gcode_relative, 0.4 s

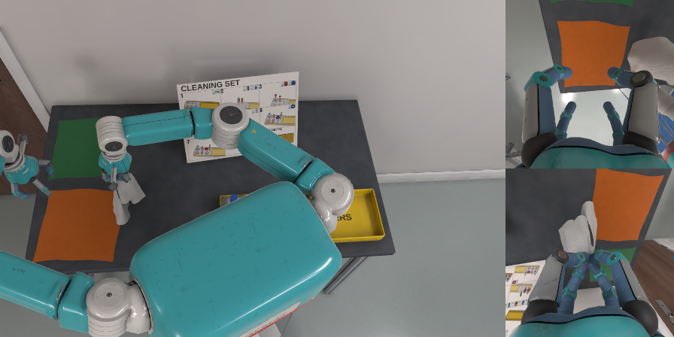R 430 154 1075, 6 12 -99, 92 37 10, 0, tips 0 -9 120, 5 0 118, 0 4 117, -7 0 119. L 517 358 1048, -6 -13 -99, 36 -93 10, 69, tips 0 42 123, 41 0 123, 0 -41 123, -41 0 123. Base. Camera -212 164 2167, 39 -29 -87, -48 -87 8

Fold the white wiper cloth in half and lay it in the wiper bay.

T1 G91 G1 X-3.6 Y-8.1 Z-41.0
T2 G91 G1 X0.0 Y0.0 Z0.0 A0.0 B0.0 C0.0 S69.7
